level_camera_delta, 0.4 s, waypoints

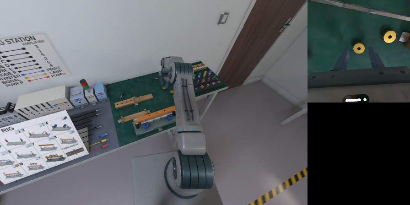R 90 729 766, 0 100 0, 60 0 -80, 46. Base. Head -9 52. Camera 772, 0 78 62, 100 0 0

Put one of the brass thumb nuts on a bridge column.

R500511499501522500500 B500500500 E501500
